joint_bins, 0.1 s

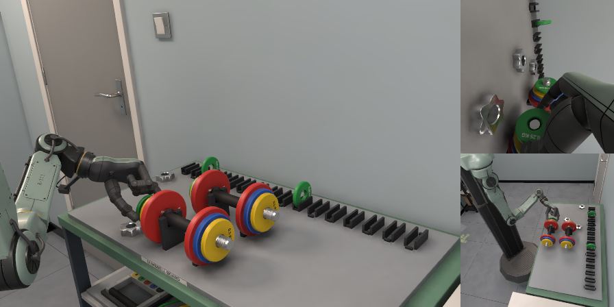R joints -85 0 111 -64 -101 13, 319 317 87, 49 -58 -65, 81 58 8, 41, tips 19 16 149, 19 97 150, 8 54 76, -13 51 67. Torso joints 668. Base. Camera 387 -696 554, 13 93 -33, 98 -17 -8

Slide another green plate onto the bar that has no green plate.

131 125 131 129 130 127 56 128 128 128 128 128 128 128 128 128 128 128 128 128 128 128 128
